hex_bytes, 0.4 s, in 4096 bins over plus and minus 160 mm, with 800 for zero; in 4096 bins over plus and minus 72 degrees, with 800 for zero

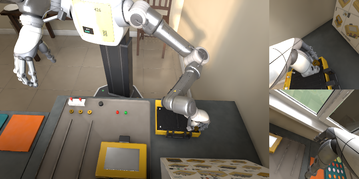R -319 393 412, 0 100 0, -30 0 -95, 104, tips 9 -10 133, 25 112 135, 7 113 135, -11 113 131. L 318 769 378, 1 100 0, -99 1 -14, 17, tips 16 -33 134, 26 -66 136, 6 -67 135, -11 -45 64. Base. Camera 836, 0 77 64, 100 0 0

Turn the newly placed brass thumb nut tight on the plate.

80080080080080080000080080080080080080080080080080080080080B7F48097FE7FFA75F967F480B8038008008008008008008008008007FE7FF801
